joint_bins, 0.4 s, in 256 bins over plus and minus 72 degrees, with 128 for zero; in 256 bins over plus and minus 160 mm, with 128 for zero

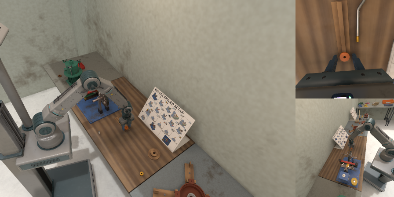R joints -8 46 -4 102 6 32 -109, 573 47 845, 0 0 -100, 94 33 0, 46. Torso joints 558. Base. Camera 325 -854 2033, 30 67 -68, 94 -33 9

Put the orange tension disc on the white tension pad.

128 128 128 128 128 128 128 0 128 128 128 128
